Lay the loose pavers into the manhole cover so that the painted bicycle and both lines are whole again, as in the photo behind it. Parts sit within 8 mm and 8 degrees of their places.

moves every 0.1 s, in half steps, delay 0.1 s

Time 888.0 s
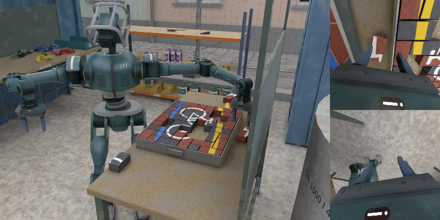C524 R344661551500600500400500491068e298620609 L602675594499600500421500561068e560617656

L529528510
L509516502
L500508500
hold
hold
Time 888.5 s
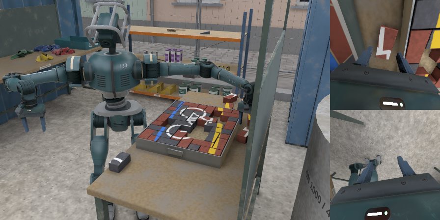C524 R344661551500600500400500491068e298620609 L610681597500600500423500564068e560617652

hold
hold
L497510497
L497522495
L499532494
L500534498
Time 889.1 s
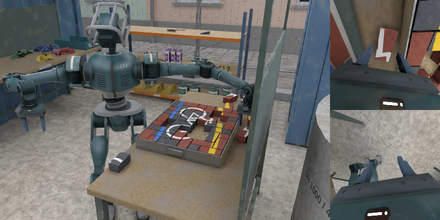C524 R344661551500600500400500491068e298620609 L610684596500600500423500564068e560617651

L500528500
L500522500
L500514500
L500508500
hold
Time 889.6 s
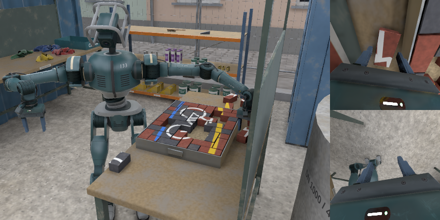C524 R344661551500600500400500491068e298620609 L610691596500600500423500564068e560618650

hold
L500500500500500500473
hold
hold
hold
hold
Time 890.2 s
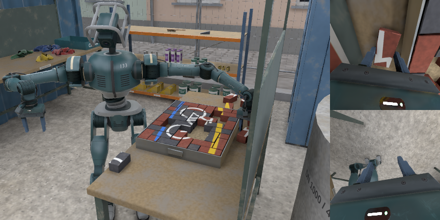C524 R344661551500600500400500491068e298620609 L610691596500600500423500564052e560618649

hold
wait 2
L500464500
L498426498500498500500
L483396498498486500500
L469390499498468500500
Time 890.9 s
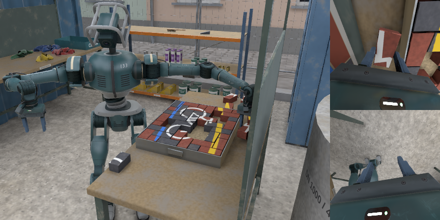C524 R345661551500600500400500491068e299620609 L609681596500600501422500563052e560617651

L461418499498442500500
L454452498500420500500
L452476499500408500500
L450482497498406500500
L450488497498406500500
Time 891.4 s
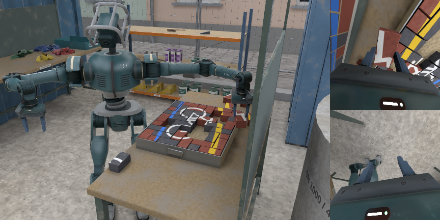C524 R344661551500600500400500491068e299620609 L598666596501600500400501504052e560617659

L448492498500408502500
L448494498500408502500
Re500500502 L449494500500406500500e498512517
L451494499498406500500
L451496499498406500500
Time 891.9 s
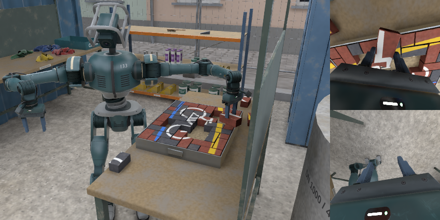C524 R344661551500600500400500491068e298620609 L585665595500600500431501427052e559619665

L449496500500406502500
L448498498500406502500
L450498497500406500500
L451498499500406500500
L449500500498406500500
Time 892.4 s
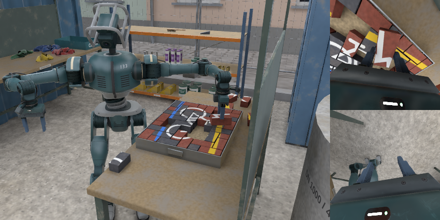C524 R344661551500600500400500491068e298620609 L571665595500600500510500401052e558619668

L448500498498406500500
L450502497500408502500
L450506497500410502500
L451516499500424502500
L453522501500442500500
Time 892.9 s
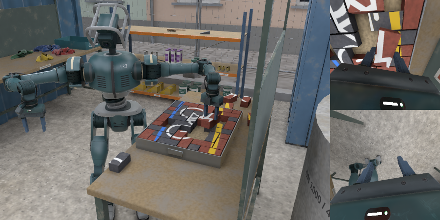C524 R344661551500600500400500491068e298620609 L558667594500600500580500440052e558619669

L471518500500468500500
L490510500500488500500
hold
L500498500
hold
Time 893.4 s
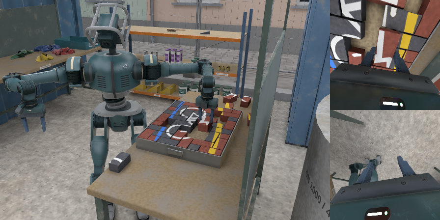C524 R344661551500600500400500491068e298620609 L553671594500600500591500458052e558619669

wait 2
L500508498
L497518497
L497518497
L500514498
L500518500
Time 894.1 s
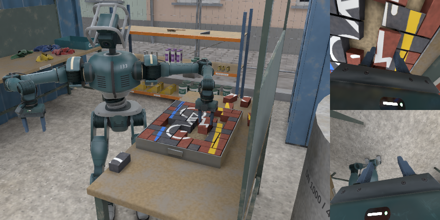C524 R344661551500600500400500491068e298620609 L553675594500600500591500458052e558618668

L500524500
L500526500
L500526500
L498522500
L498516500
